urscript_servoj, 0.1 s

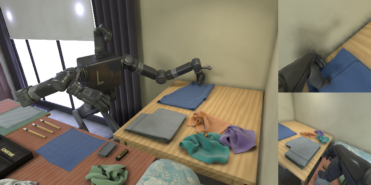R joints 96 68 -65 97 -69 64 -172, 531 -264 992, -7 42 -90, 88 44 14, 45, tips 15 17 124, 21 77 125, 4 77 125, -13 77 122, -28 79 109. L joints 48 47 15 66 -6 -102 62, 436 716 797, 1 -3 -100, 24 -97 3, 41, tips 15 -19 125, 21 -75 126, 4 -75 125, -13 -76 121, -28 -77 109. Torso joints 170. Base. Camera 1296 -636 1413, -72 57 -40, 64 77 -7
servoj([1.6821, 1.1914, -1.1337, 1.6922, -1.2119, 1.1247, -3.0077]) # right
rq_move(135) # right
set_thumb([0.015, 0.017, 0.124]) # right
set_index([0.021, 0.077, 0.125]) # right
set_middle([0.004, 0.077, 0.125]) # right
set_ring([-0.013, 0.077, 0.122]) # right
set_little([-0.028, 0.079, 0.109]) # right
servoj([0.8292, 0.8272, 0.2531, 1.1485, -0.1112, -1.7864, 1.0763]) # left
rq_move(145) # left
set_thumb([0.015, -0.019, 0.125]) # left
set_index([0.021, -0.075, 0.126]) # left
set_middle([0.004, -0.075, 0.125]) # left
set_ring([-0.013, -0.076, 0.121]) # left
set_little([-0.028, -0.077, 0.109]) # left
set_torso([0.170])
set_base([0.000, 0.000, 0.0000])

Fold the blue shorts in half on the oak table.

servoj([1.6829, 1.1899, -1.1339, 1.6916, -1.2127, 1.1255, -3.0067]) # right
set_index([0.021, 0.076, 0.125]) # right
set_middle([0.004, 0.076, 0.125]) # right
servoj([0.8258, 0.8253, 0.2522, 1.1463, -0.1114, -1.7835, 1.0772]) # left
rq_move(146) # left
set_thumb([0.016, -0.020, 0.125]) # left
set_index([0.021, -0.074, 0.126]) # left
set_ring([-0.013, -0.073, 0.121]) # left
set_little([-0.028, -0.075, 0.109]) # left
set_base([0.000, 0.000, 0.0002])
